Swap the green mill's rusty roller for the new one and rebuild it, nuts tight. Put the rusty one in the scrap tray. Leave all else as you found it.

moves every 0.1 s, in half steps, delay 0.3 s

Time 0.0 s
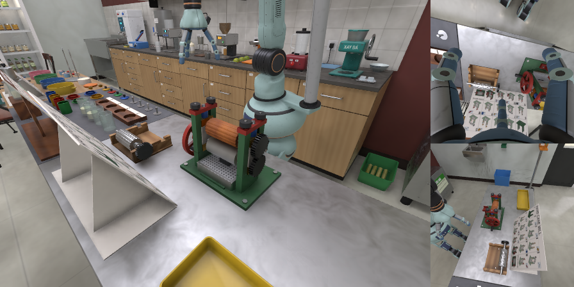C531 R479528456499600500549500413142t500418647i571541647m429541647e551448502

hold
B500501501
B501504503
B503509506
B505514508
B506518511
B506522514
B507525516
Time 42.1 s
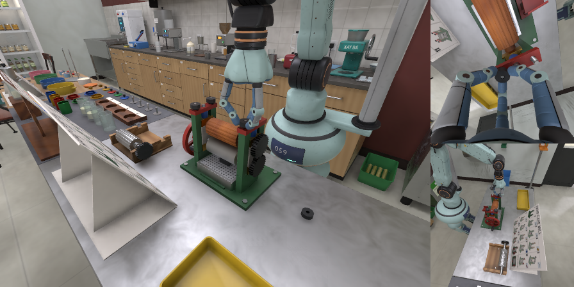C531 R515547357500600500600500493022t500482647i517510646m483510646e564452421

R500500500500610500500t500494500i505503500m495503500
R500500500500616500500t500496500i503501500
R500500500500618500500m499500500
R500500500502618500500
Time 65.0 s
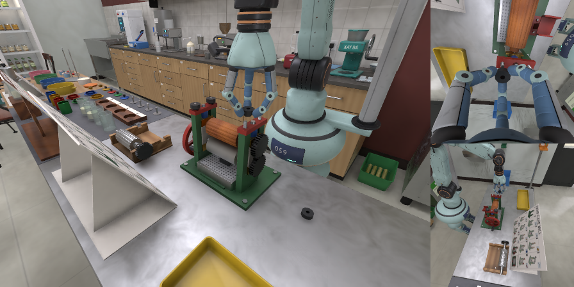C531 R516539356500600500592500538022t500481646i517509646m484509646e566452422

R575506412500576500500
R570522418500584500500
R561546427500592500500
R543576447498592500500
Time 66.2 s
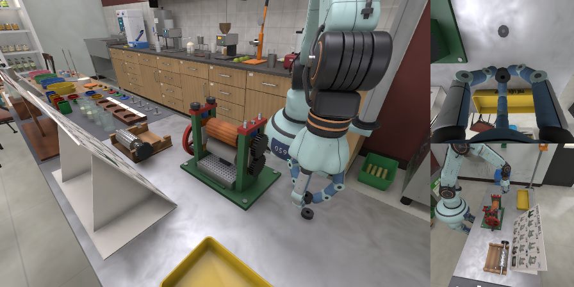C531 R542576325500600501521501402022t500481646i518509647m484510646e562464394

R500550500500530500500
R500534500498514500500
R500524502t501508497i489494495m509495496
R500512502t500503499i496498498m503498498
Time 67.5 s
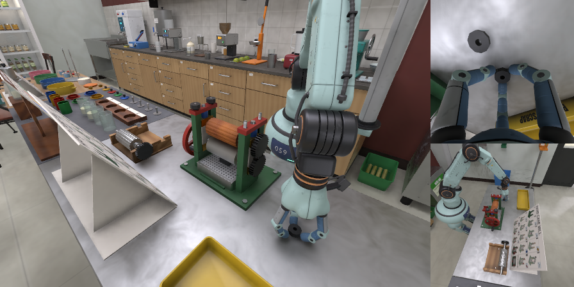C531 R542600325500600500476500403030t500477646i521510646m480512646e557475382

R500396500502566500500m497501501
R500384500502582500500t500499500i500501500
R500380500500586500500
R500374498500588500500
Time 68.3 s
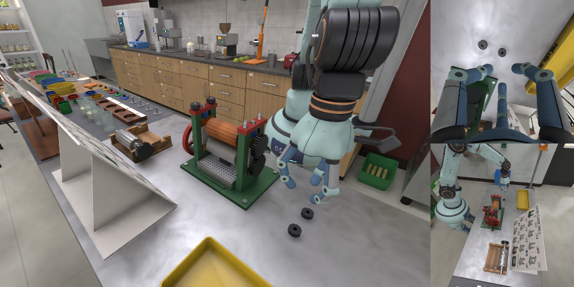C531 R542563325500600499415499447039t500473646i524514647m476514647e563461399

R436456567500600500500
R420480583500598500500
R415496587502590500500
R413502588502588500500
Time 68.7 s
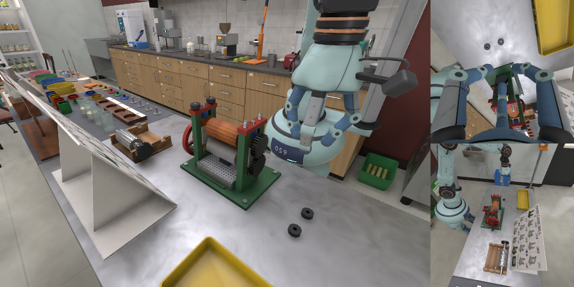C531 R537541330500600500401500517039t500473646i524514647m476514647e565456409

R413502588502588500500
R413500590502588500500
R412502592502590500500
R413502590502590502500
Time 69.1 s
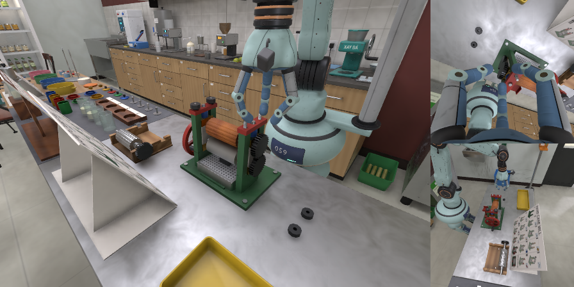C531 R519538349500600499436501577039t500473646i524514647m476514647e564453419

R415502589504586502500
R417502585504582500500
R424504578502578500500
R445514554502564502500
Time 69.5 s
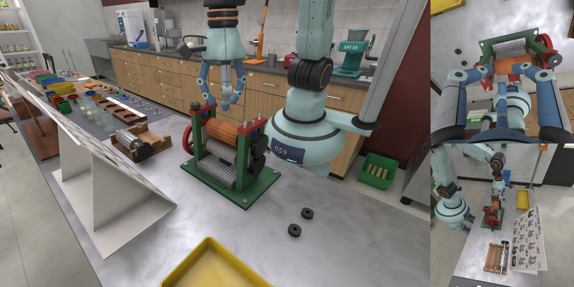C531 R500538369501600499500501600039t500473646i524514647m476514647e563452423

R471520527504542502500
R489516511502522502500
hold
R500502502
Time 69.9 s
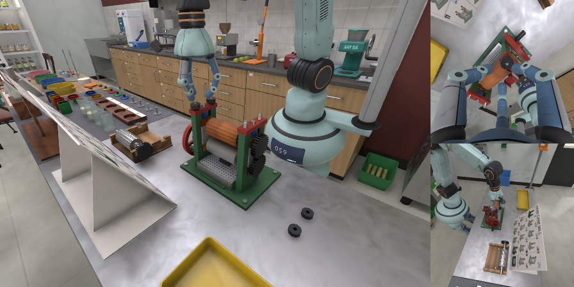C531 R485539385501600499554501584039t500473646i524514647m476514647e558453424

R500502502502500500500
hold
hold
hold
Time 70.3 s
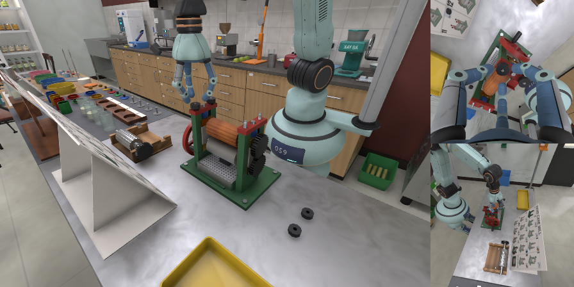C531 R484541386500600499562501579039t500473646i524514647m476514647e558453423

R500510500
R500520500t500504500i496498500m505497500
R500524500
R500522502t500504500i496498500m505497499
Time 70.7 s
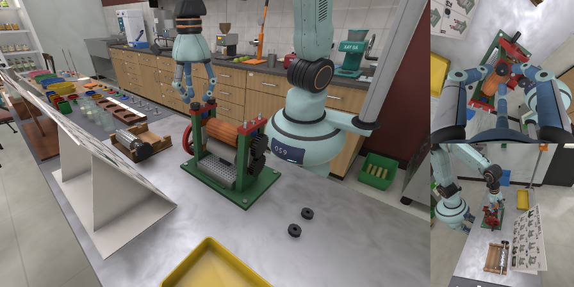C531 R484542386500600500562500579039t500473646i524514647m476514647e557453423

Rt500504501i496498500m505497500
R500504500t500504500i496498500m505497500
Rt500499500i496498500m500500499
Ri496497500m499500499
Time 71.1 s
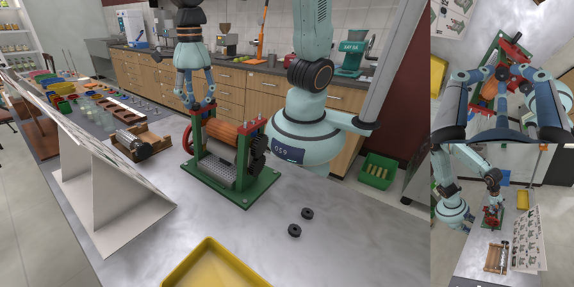C531 R484546386500600500562500579031t500477646i521512647m481511647e556454423

Rt500499500i496497500
Rt500504499i496498498m505497498
Rt500510496i490494494m513493494
R500500500498470500500t500514494i484491490m518490491
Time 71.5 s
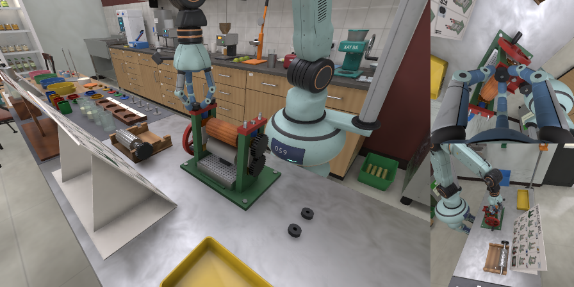C531 R484547386500600500562500579027t500477647i517510647m481511647e556454422

R500498500498420500500t500510496i487493493m514492493
R500498500500390500500
R500498500500382500500t500510496i487492493m515493493
R500498500498380500500t500512495i486491492m517493492
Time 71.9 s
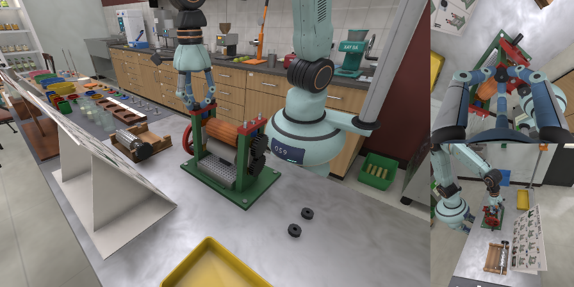C531 R484547386500600499548500588023t500480646i515509646m482509646e556454423

R500498500498380500500t500514494i484490490m519492490
R502498500500380500500i483490490m520491490
R502498500500380500500m519491490
R500498502498382500500
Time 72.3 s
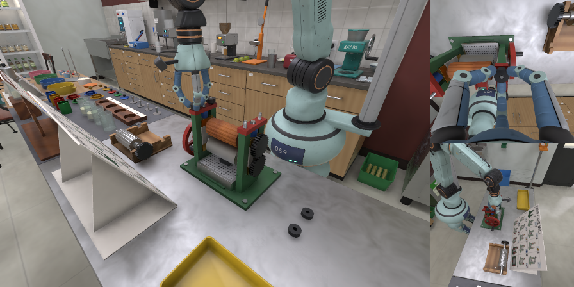C531 R483547386500600499462500592023t500479646i515509646m483509646e556454422

R500498502498380500500
R500498502500380500500
R500498502500380500500
R500498502500382500500
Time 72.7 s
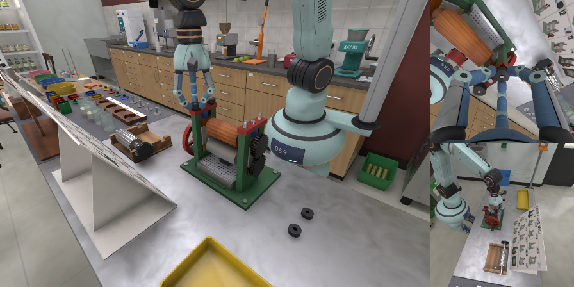C531 R484547386500600499404500528022t500480646i516509646m483509646e556454423

R500498502500382500500
R500498502500382500500
R500498502498380500500
R500498502498380500500
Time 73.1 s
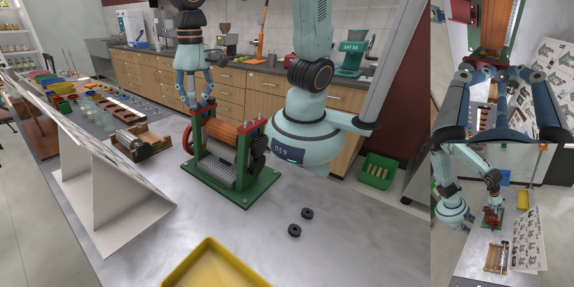C531 R484547386500600500418500442022t500480646i516509646m484509646e556454423

R500498502500382500500
R500498502500380500500
R500498502500380500500i481489489m519491490
R498498502500380500500
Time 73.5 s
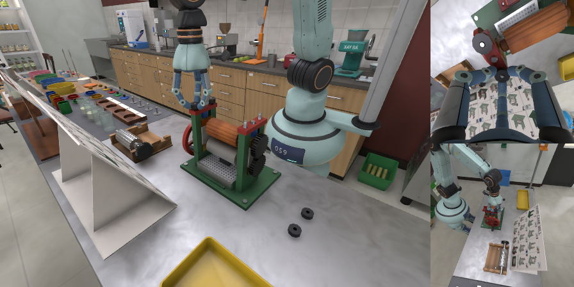C531 R484547386500600499494499400022t500480646i516509646m484510646e556454423

R498498502498382500500i482489489m518492490
R500498502498380500500t500506498i491495496m509496496
R500498500500382500500t500499500i500500501m500499500
R500498500500442500500t500497500i502501500m498501500
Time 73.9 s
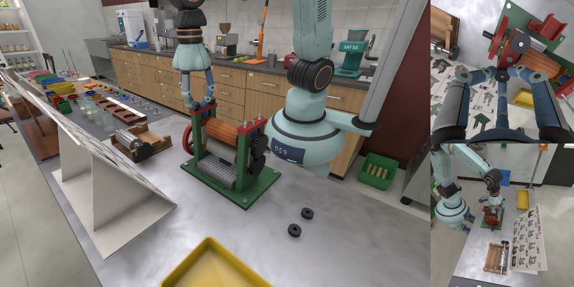C531 R484547386500600500575500434022t500481646i516509646m484510646e556454422

R500500500500540500500t500496500i504502500m497502500
R500500502500600500500i503501499
R500500500502618500500t500499500
R500500500502618500500t500499500i502501500
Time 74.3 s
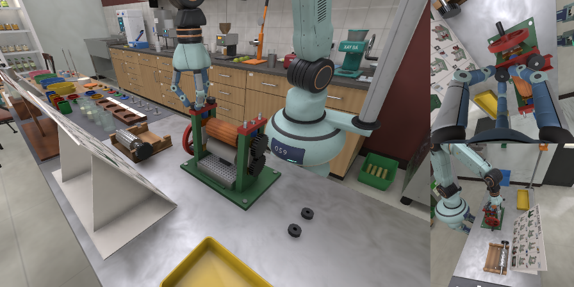C531 R484546386500600500598500483027t500478646i518511647m481511647e556454422

R500502500502618500500i502501500m499500500
R500500500500618500500t500499500
R500500500500620500500t500499500
R500500500502620500500
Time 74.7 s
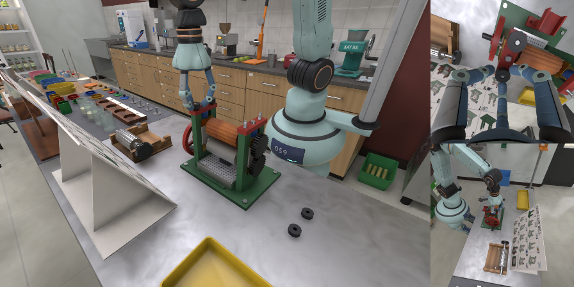C531 R484546386500600500550500413032t500476646i520512646m479512647e556454423

R500500500502618500500i501500500m499501500
R500500500500616500500
R500500500500618500500
R500500500500618500500
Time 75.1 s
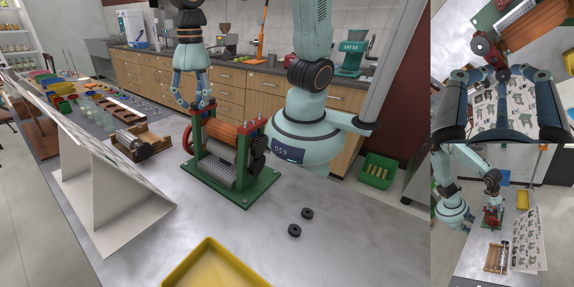C531 R484546386500600500463500407034t500475646i521513646m479512647e556454423

R500500500500618500500
R500500500502618500500
R500500500502620500500
R500500500500618500500
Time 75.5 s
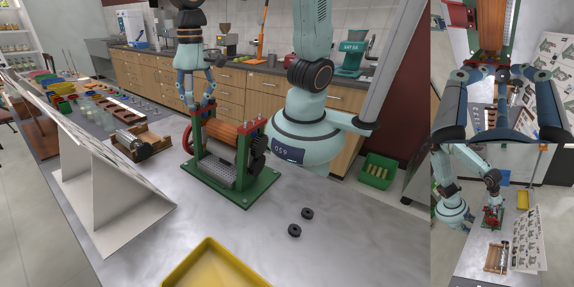C531 R484546386500600500404500471035t500475646i522512646m478513647e556454423

R500500500500616500500
R500500500500620500500
R500500500502618500500
R500500500502618500500
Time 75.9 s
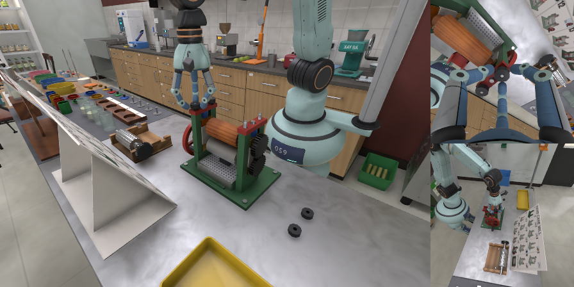C531 R484546386500600500418500557035t500475646i522512646m478513647e556454423

R500502500500618500500i499500500m501499500
R500502500500620500500t500504500i496498500m504497500
R500500500502620500500
R500500500502588500500t500504500i496498500m504498500
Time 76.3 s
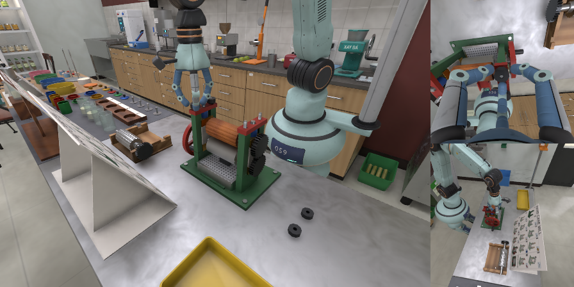C531 R484546386500600500493500600035t500475646i522512646m478513647e556454422

R500500500500538500500t500504500i496498500m504498500
R500500500500508500500t500502500i496498500m501500500
Rt500499500i496498500
Rt500504499i496497498m505496498
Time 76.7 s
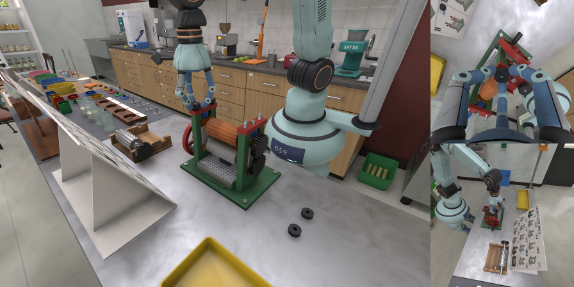C531 R484547386500600500561500579027t500479646i518510646m482511647e556454423

R500500500500468500500t500509496i490494494m512492494
R500500500500420500500t500510496i489494494m513492494
R500500498498392500500i491494495
R500498498498382500500i491493495
R500498500498380500500t500510496i490492494m513492494
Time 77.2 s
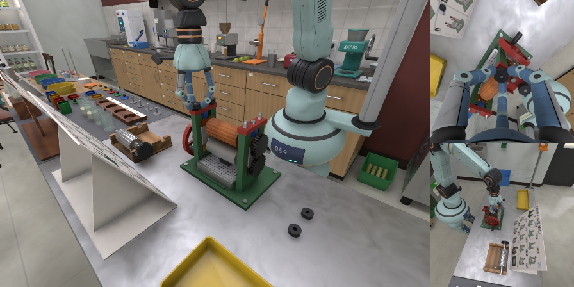C531 R484547387500600500554500584023t500480647i516510646m483510647e556454423

R500498500500380500500t500511495i488492493m513492493
R500498500500380500500i488491493m514491493
R502500500498382500500i488492493m513492493
R502500500498382500500
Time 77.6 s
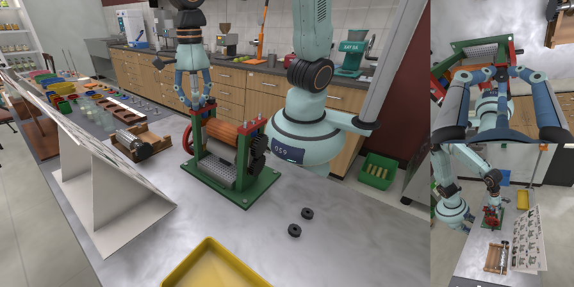C531 R483547386500600500472500596022t500480646i516509646m484510647e556454422

R502498502498382500500
R502498502500382500500
R500498502500382500500
R500498502498380500500
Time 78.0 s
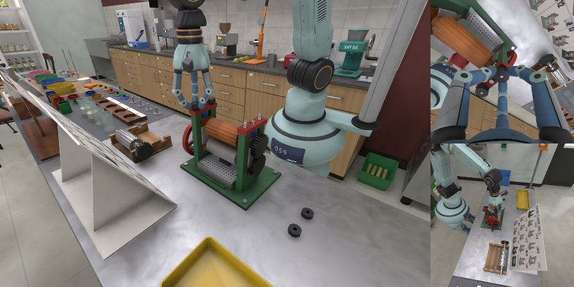C531 R483547386500600500407500538022t500480646i516509646m484510646e556454422

R500498502498380500500
R500498502500382500500
R500498502500382500500
R500498502500380500500i488491493m511490493
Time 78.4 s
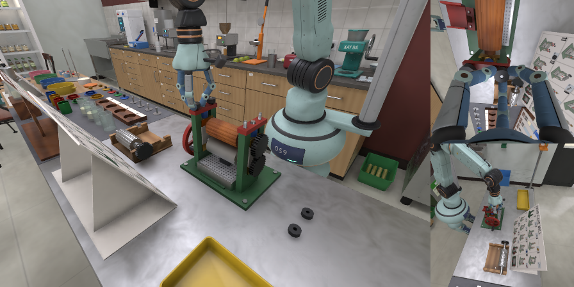C531 R484547386500600499413500451022t500480646i516509646m484510646e556454423

R500498504500380500500
R500498504500382500500
R498498502498380500500
R498498502498382500500
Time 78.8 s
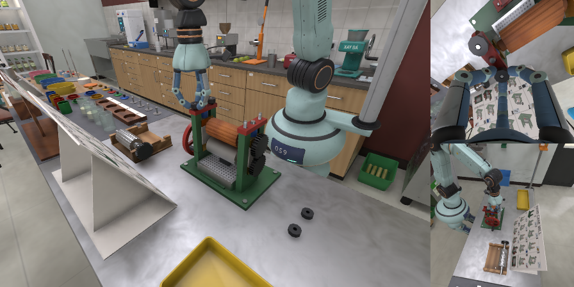C531 R484547386500600500484500401022t500481646i516509646m484510646e556454423

R498498502500382500500t500510496m512491494
R498498502500382502500t500505498i494496497m506496497
R498498502498382502500t500499500i501500500m500499500
R498498502500444500500t500497500i502501500m498501500
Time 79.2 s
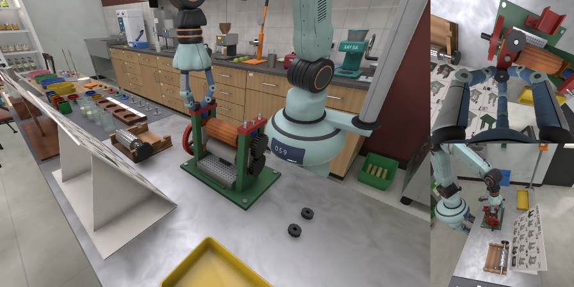C531 R484546386501600499567499426022t500481646i516510646m484510646e556454423

R498500500502540500500t500496500i504502500m497502500
R498500500500600500500
R500500500500616500500
R500500500502618500500t500499500i502501500m498500500
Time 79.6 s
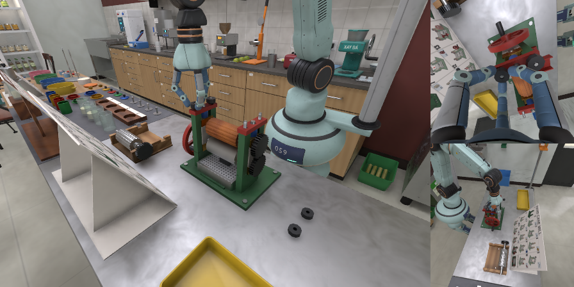C531 R484546386500600500599500488026t500479646i517511647m482511647e556454423

R500500500502618500500t500499500
R500502500500618500500i502500500
R500502500500618500500
R500500500500618500500t500499500
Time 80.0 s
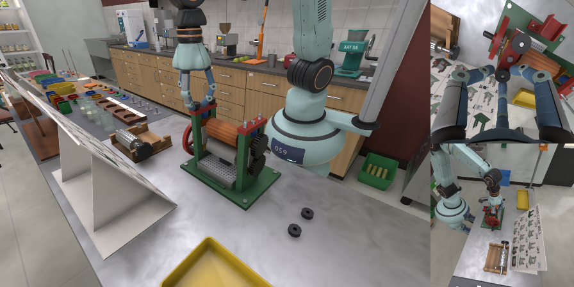C531 R484546386500600500559500419032t500476646i520512646m480513647e556454423

R500500500502618500500
R500500500502620500500
R500500500500618500500
R500500500500620500500
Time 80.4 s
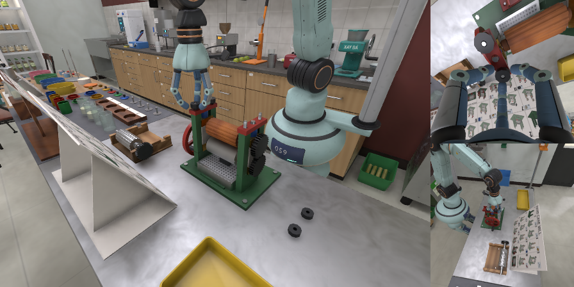C531 R484546386500600500474500403034t500475646i522512646m479512647e556454423

R500500500500618500500
R500500500500618500500
R500500500500618500500
R500500500500618500500
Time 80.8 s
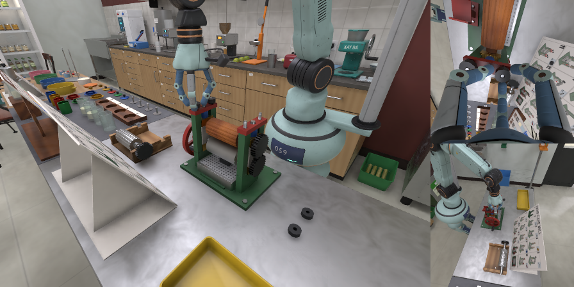C531 R484546386500600500408500460034t500475646i522512646m479512647e556454423

R500500500502620500500
R500500500502620500500
R500500500500620500500
R500500500500618500500
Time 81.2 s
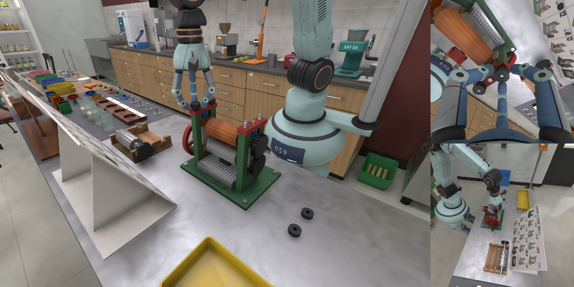C531 R484546386500600500412500547034t500475646i522512646m479512647e556454423

R500500500502618500500i499500500m501499500
R500500500502618500500t500504500i496498500m505497500
R500500500500618500500
R500500500500588500500t500504500i496498500m505497500
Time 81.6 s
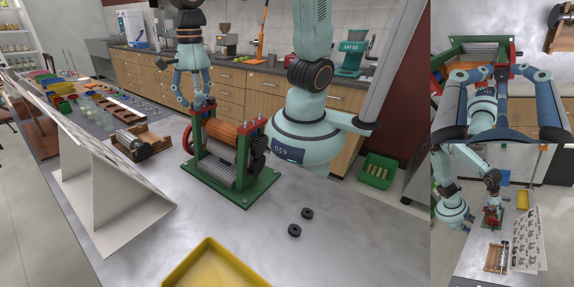C531 R484546386500600500483500598034t500475646i522512646m479512647e556454423

R500500500502538500500t500504500i496498500m500500499
Rt500499500i496498500
R500502500500500500500i498499500
Rt500503499i496497498m507495498
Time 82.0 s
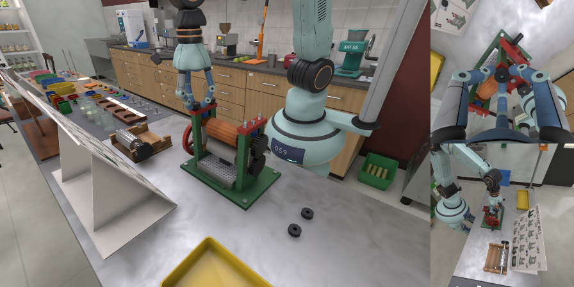C531 R484546386500600499559500581027t500478646i518511646m482511647e556454423

R500500500500468500500t500507498i493496496m510494497
R500500500500420500500t500506498i494497497m508495497
R500500500498390500500t500506498i493496497m509496496
R500500500498384500500t500507497i492495496m511495495
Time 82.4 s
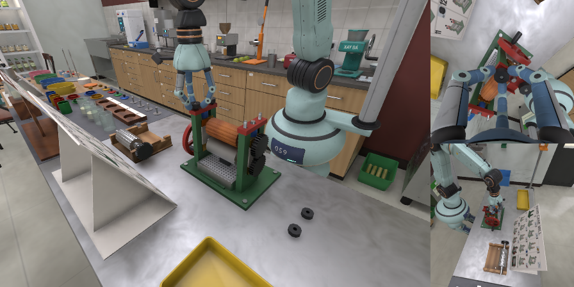C531 R484547387500600500562500578026t500478646i517509647m482511646e556454422

R500498500498382500500t500508497i491495495m512494495
R500498500500382500500t500509496i489494494m513493494
R500500500500380500500t500510496i487494494m514492494
R502500500498380500500m514492493
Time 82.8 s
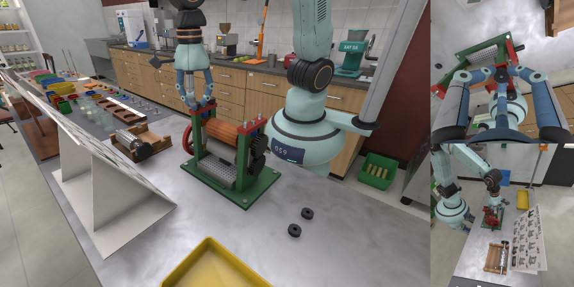C531 R483547386500600500494500600023t500479646i516509646m483510646e556454422

R502498500498380500500i487494494
R500500502498380500500
R500500502500382500500
R500498502500382500500
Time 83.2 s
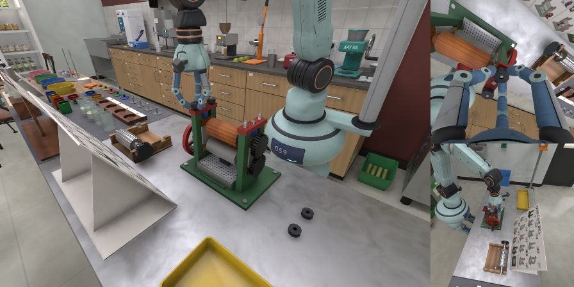C531 R483547386500600500419500558023t500480646i516509646m484510647e556454422

R500500502500380500500
R500500502498382500500
R500498502498382500500
R500500502500382500500
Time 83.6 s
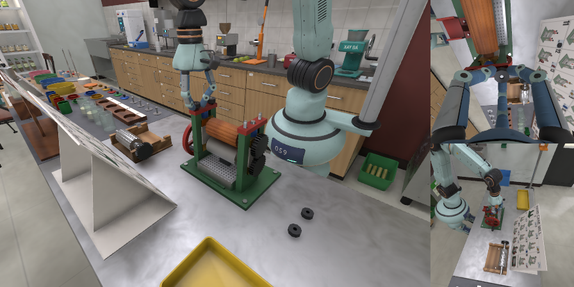C531 R484546386500600500404500472023t500480646i517509646m484510646e556454423

R500500502500380500500
R498498502500380500500
R498500502500382500500
R498500502500380500500
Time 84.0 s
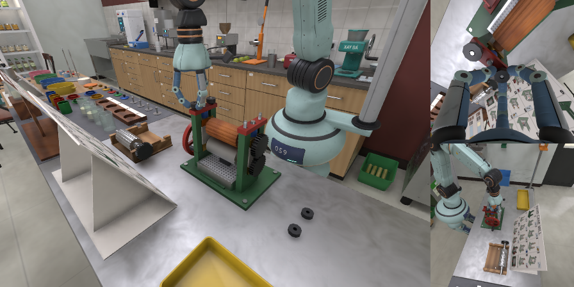C531 R484547386500600499462499407022t500480646i517509646m484510646e556454423

R498498502500380500500
R498500502498380500500i486494493
R498500502498380500500t500504498i493497497m507496497
R498500502500382500500t500499500i501500500m501500500
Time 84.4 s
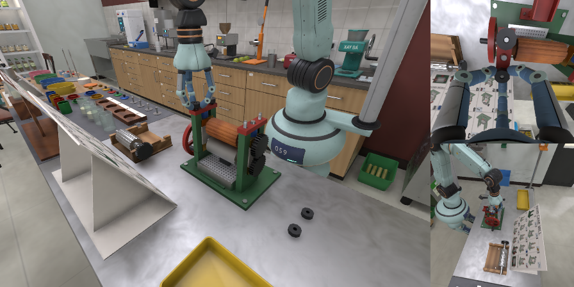C531 R484546386500600500549500413022t500480646i517509646m484510646e556454422

R500500500500444502500t500497500i503501500m499501500
R500500500500538500500t500495500i504501500m497502500
R500500500500600500500i503501500
R498500500502618500500t500499500
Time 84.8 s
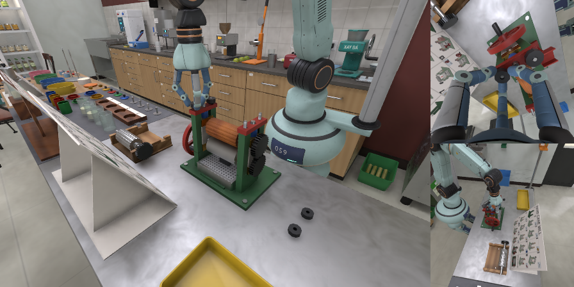C531 R484546386500600500599500483024t500480646i517510647m483511647e556454422

R500500500502618500500
R500500500502620500500t500500501i502501500m498500500
R500500500500618500500
R500500500500618500500t500499501i501501500
